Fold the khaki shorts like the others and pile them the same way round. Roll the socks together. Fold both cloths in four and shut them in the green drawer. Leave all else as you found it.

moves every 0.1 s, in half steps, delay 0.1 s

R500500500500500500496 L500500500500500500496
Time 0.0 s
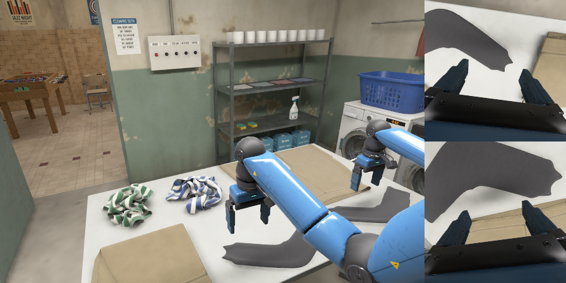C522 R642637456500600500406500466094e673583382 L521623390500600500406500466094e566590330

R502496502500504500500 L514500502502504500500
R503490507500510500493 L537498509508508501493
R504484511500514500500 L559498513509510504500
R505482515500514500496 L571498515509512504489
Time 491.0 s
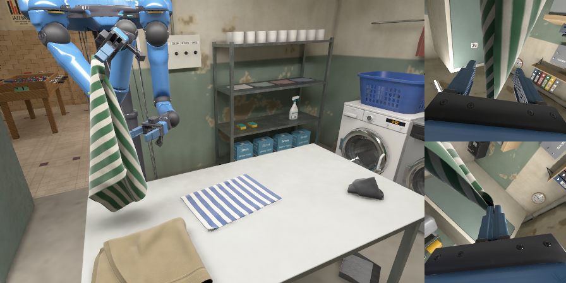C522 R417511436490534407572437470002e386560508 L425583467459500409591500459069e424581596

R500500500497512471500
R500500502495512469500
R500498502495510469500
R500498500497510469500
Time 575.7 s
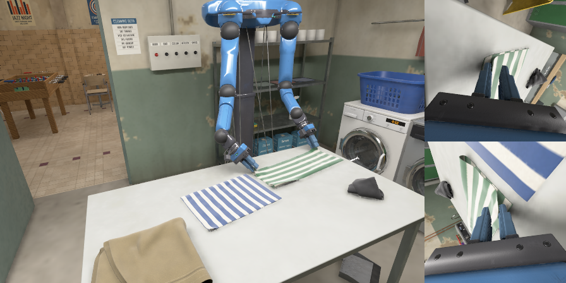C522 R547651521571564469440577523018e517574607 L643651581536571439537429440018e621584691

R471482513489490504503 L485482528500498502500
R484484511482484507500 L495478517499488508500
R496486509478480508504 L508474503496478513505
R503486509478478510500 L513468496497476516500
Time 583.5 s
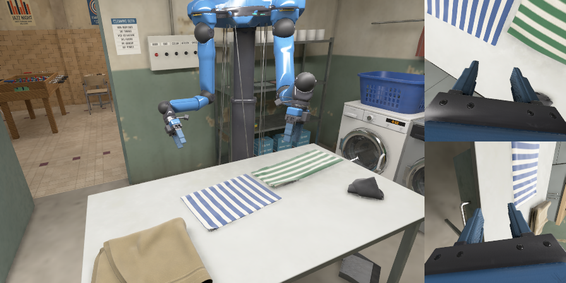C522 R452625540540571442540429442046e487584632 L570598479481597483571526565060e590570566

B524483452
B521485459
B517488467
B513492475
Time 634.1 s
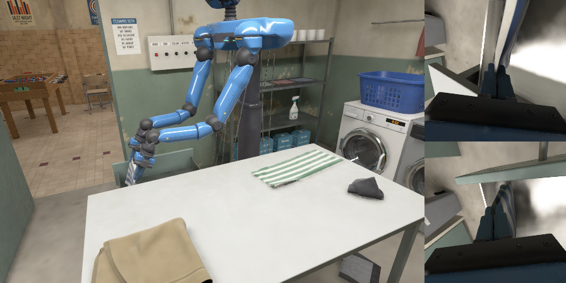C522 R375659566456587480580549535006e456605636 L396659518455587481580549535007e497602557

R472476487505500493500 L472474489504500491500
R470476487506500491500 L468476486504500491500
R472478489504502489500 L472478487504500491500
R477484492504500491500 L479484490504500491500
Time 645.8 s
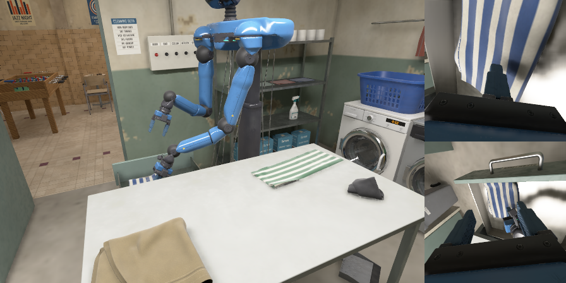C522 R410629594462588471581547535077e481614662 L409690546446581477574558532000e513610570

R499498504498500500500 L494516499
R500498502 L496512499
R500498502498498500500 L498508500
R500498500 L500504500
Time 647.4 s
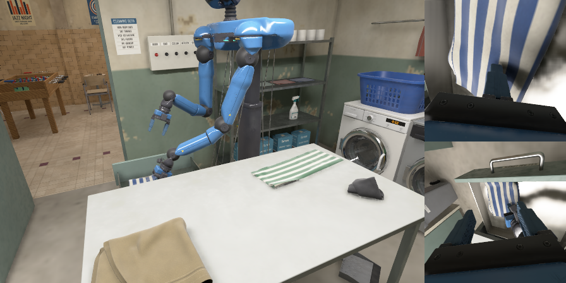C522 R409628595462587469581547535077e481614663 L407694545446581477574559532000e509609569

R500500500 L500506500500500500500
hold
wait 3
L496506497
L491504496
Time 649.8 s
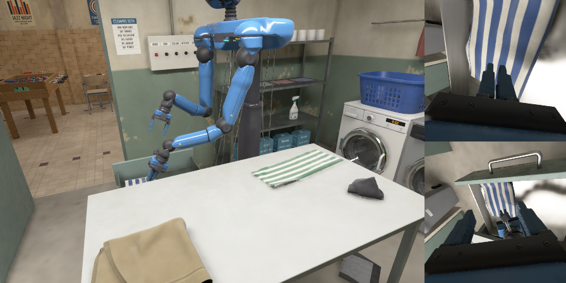C522 R410628595463588471584545530077e481614663 L404678545447582479577557529007e511610569

R506508499498526489500 L494444511500518490500
R510508500498526489500 L492446513500518490516
R511508504498526489500 L493448517497516491500
R510506502498524489500 L493452519497518491506
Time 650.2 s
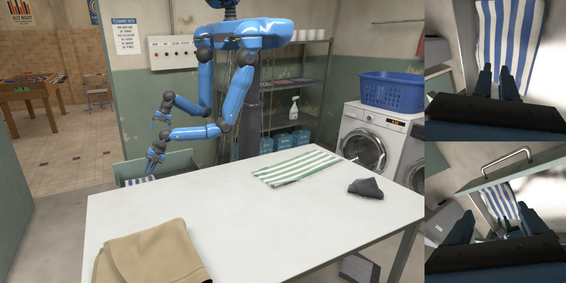C522 R411630595465590476592539511080e480614661 L403666547450585485584552518018e511610569

R510506502498524489500 L491456519500520490500
R508506501497526491500 L489458518500520488507
R508508501498526489500 L489458518498522487500
R508506501498524489500 L484458520498524487507
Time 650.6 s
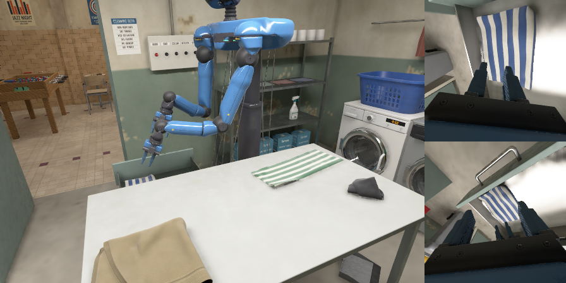C522 R413632595467593481595532492080e479614660 L401656552456589491589545504031e507608568

R508506501498524489500 L482460521499526486500
R510506502497524491500 L482460523499526486506
R510506500497524491500 L482462523500524488500
R508506501498524489500 L482468523500524488507
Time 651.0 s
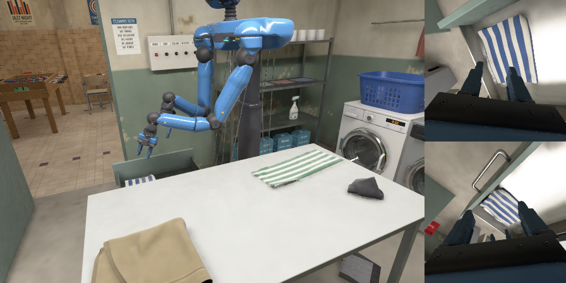C522 R415633596471595485593524473080e478614659 L397647557464593498592536485044e498604568

R508504501496524489500 L484472523499524486500
R508504501496524489500 L486476522499524486506
R508506501497522491500 L490482521498524487500
R508504499499522492500 L494488521498524487504
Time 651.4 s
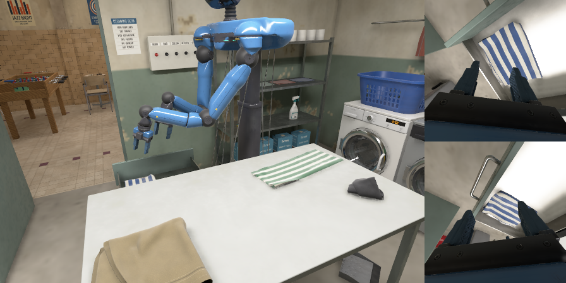C522 R417634596476596487588516456080e477614658 L393641561474596503591526468057e488598568

R508504499497520491500 L496490522498524487500
R508504501497518491500 L498492520500524486505
R508506501499518492500 L500494520500524486500
R508506499499518494500 L498494522498526487505
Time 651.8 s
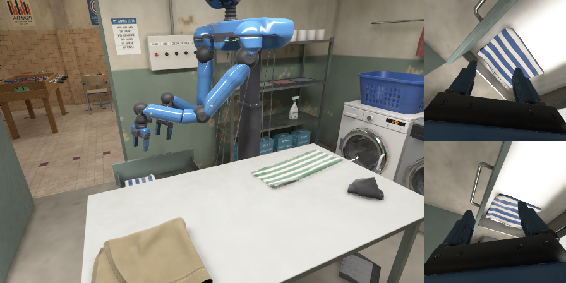C522 R419635596481598489581510442080e476614657 L393639566485599506585516451066e481593569

R508504499497518493500 L498496520498526487500
R508504501497518491500 L501496518498524487504
R506504501497518491500 L503496517498524487500
R506502501497518493500 L501496514498524487505
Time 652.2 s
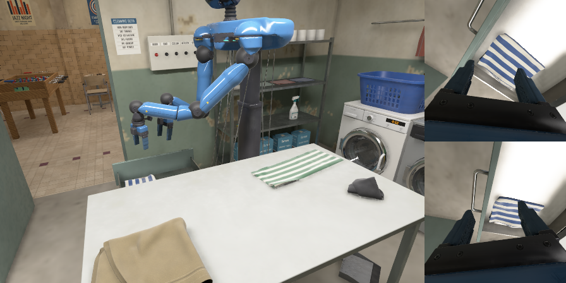C522 R420637596485598490572504431080e476614656 L393638571496600507575507435075e475587570

R506502501499518494500 L502496513499524486500
R504502499499516494500 L503496509500522488500
R502500498499510496500 L501498504499514494500
hold
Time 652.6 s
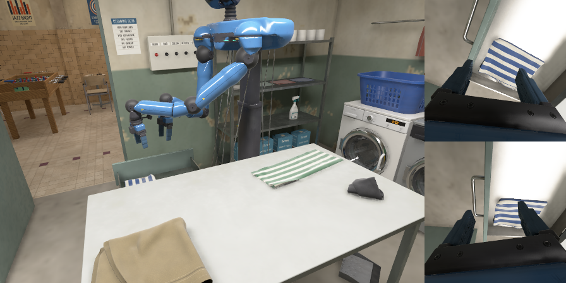C522 R421637596488599491563500422080e475614656 L393638573506600506563500423080e469581572

hold
hold
R500500500 B500500502
B499500507
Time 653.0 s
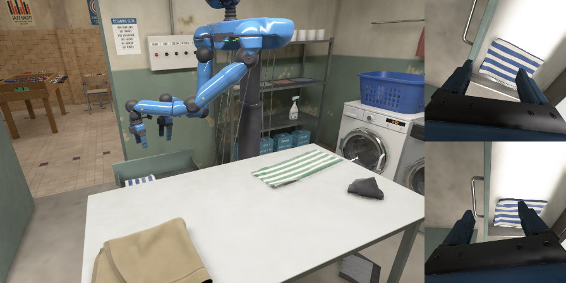C522 R421637596489599491563500422080e475614656 L393638573507600505563500422080e469580572

B499500514
B498501521
B497501529
B496501536
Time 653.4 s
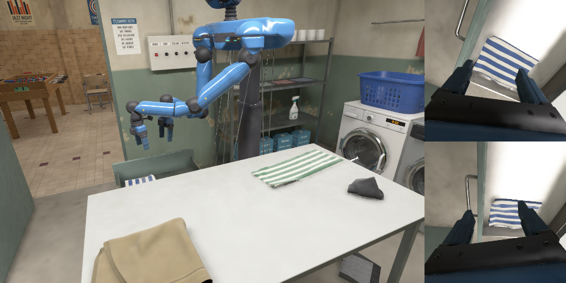C522 R424637591489599490567500426080e475614654 L397638566506600505567500425080e472580570

B496501543
B495501549
B495501555
B494501560
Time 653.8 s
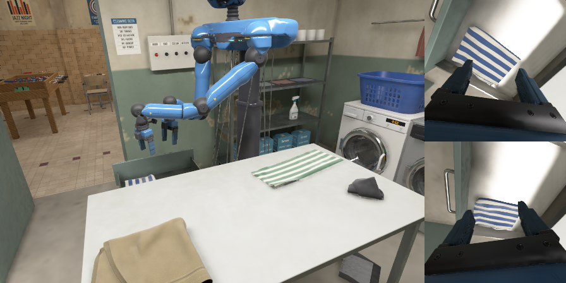C522 R432637577491599489577500436080e474614647 L409638549506600506576500436080e482580563

B494502565
B493502570
B493501573
B492501576
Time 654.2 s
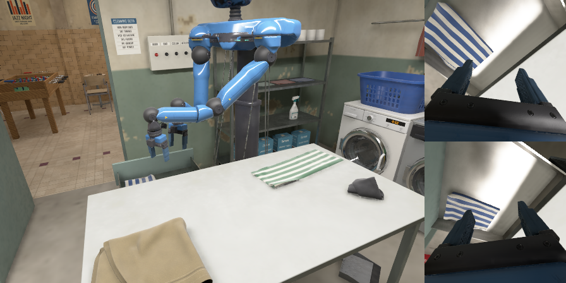C522 R448637559493599487588500453080e474614636 L431638527504600507588500453080e499580556

B492502578
B492502580
B493501581
B492501582
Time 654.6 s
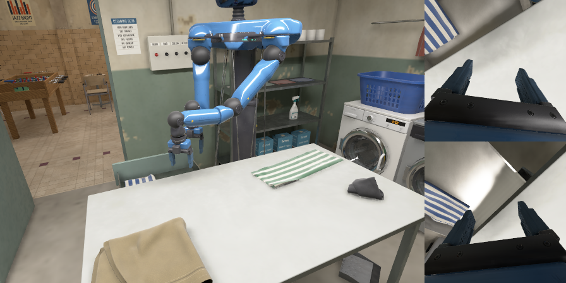C522 R471637543497599486597500476080e478614625 L463638507502600508597500476080e521580553

B492502581
B492502579
B493502578
B493501576
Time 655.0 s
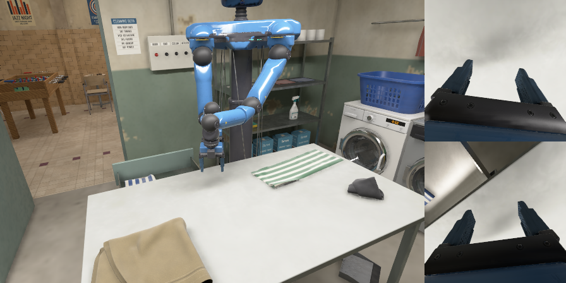C522 R498637532500599486600500501080e484614613 L499638496500600508600500501080e544580554

B493501572
B493502568
B494502564
B494501559
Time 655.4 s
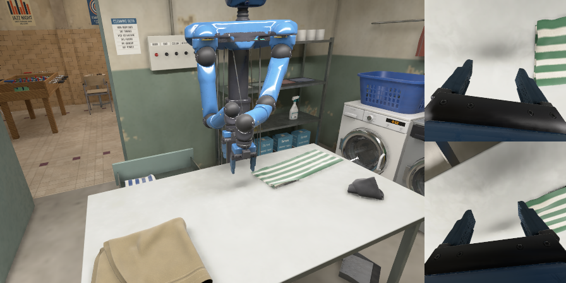C522 R523637529503599486597500523080e492614605 L532638494498600508597500523080e564581561

B495501554
B495501548
B496501541
B497501534
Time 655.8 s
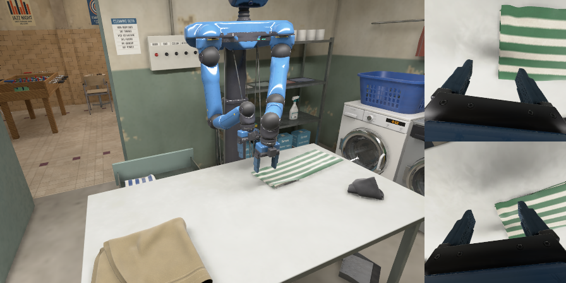C522 R542637530505599487592500538080e499613600 L556638497497600508592500538080e577581569

B498501527
B498500520
B499500513
hold
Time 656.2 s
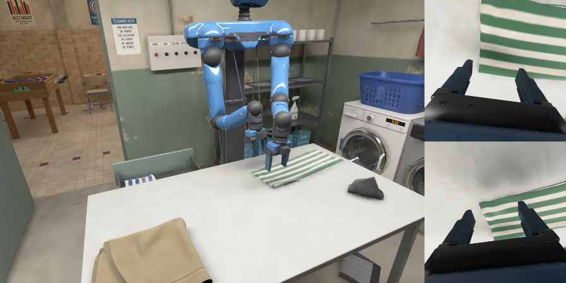C522 R550637532506599487589500545080e503614597 L567638499496600507589500545080e584581573

B499507502
B499518504
B499531506
B498541508
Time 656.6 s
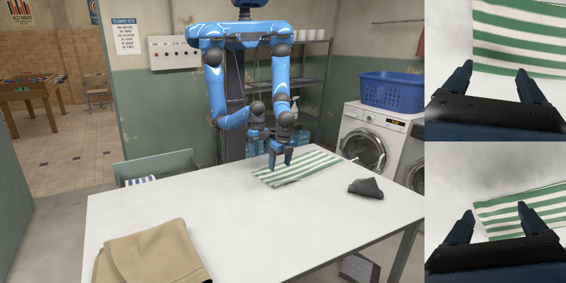C522 R555637534508599487589499546080e507614598 L572638501497600508589499546080e588580576

B498549510
B498552511
B498551511
B498545510
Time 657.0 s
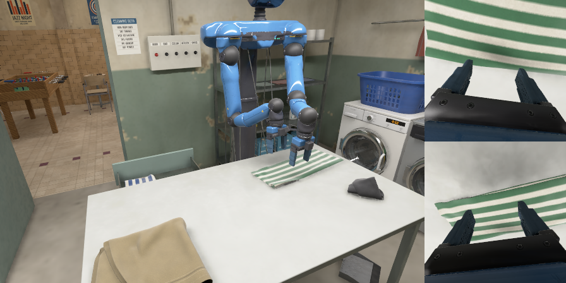C522 R581637543507599487587500549080e528614605 L599638511496600507587500549080e609580585

B498537508
B499526506
B500514503
hold
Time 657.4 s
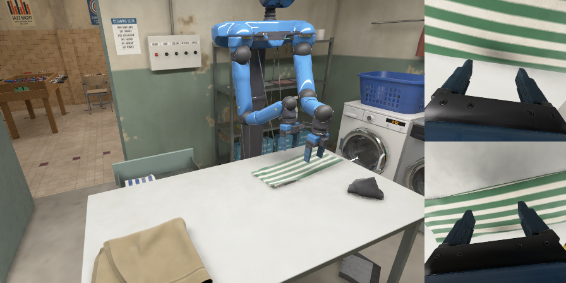C522 R597637550507599487586500551080e544614611 L616638519495600507586500551080e626581593

hold
hold
hold
hold
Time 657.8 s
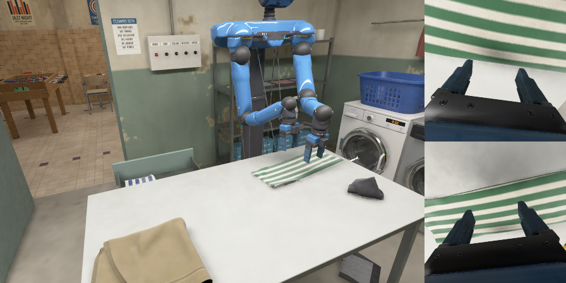C522 R596637549508599488586500551080e545614611 L615638518496600507586500551080e627581593

R504504503 L504502503
R503528505500498500500 L503526505500498500500
R503552505 L505550507500496500500
R503562505500496500500 L505560509
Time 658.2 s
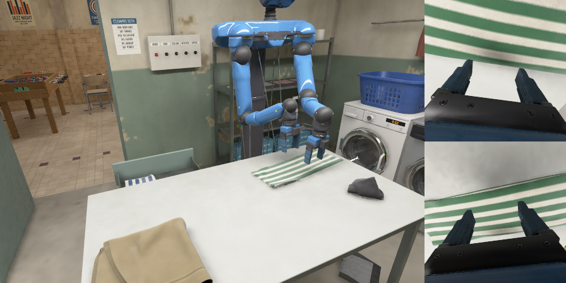C522 R597642550508599488586500552080e544614612 L616642519496600507585500552080e627581594

R503558505500496502500 L505556507500498500500
R503548505 L503546505
R502536502 L502534502
R500524500 L500526500
